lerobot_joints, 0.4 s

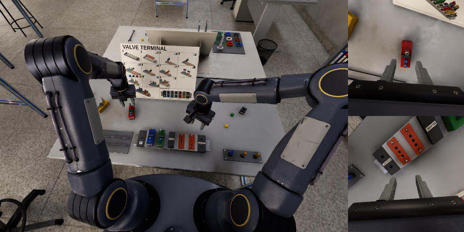R joints 10 47 43 109 -58 61 -81, 413 -66 114, 0 0 -100, 53 85 0, 43. L joints -5 42 -23 89 -6 47 5, 515 295 91, 0 0 -100, 21 -98 0, 43. Torso joints 556. Base. Head 6 57. Camera 44 7 737, 54 5 -84, 10 -100 0
{"right_j1.pos": 9.8, "right_j2.pos": 47.4, "right_j3.pos": 43.0, "right_j4.pos": 108.8, "right_j5.pos": -58.2, "right_j6.pos": 61.2, "right_j7.pos": -80.7, "right_grip.pos": 39, "left_j1.pos": -5.4, "left_j2.pos": 42.4, "left_j3.pos": -22.7, "left_j4.pos": 89.2, "left_j5.pos": -6.1, "left_j6.pos": 46.8, "left_j7.pos": 4.6, "left_grip.pos": 39, "t1.pos": 556.1, "forward.pos": 0.0, "left.pos": 0.0, "turn_left.pos": 0.0, "pan.pos": 5.6, "tilt.pos": 56.7}

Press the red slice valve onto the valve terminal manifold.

{"right_j1.pos": 19.5, "right_j2.pos": 38.6, "right_j3.pos": 38.0, "right_j4.pos": 102.6, "right_j5.pos": -49.6, "right_j6.pos": 61.9, "right_j7.pos": -68.6, "right_grip.pos": 39, "left_j1.pos": -5.4, "left_j2.pos": 42.4, "left_j3.pos": -22.8, "left_j4.pos": 89.2, "left_j5.pos": -6.1, "left_j6.pos": 46.8, "left_j7.pos": 4.6, "left_grip.pos": 39, "t1.pos": 556.1, "forward.pos": 0.0, "left.pos": 0.0, "turn_left.pos": 0.0, "pan.pos": 5.6, "tilt.pos": 56.7}
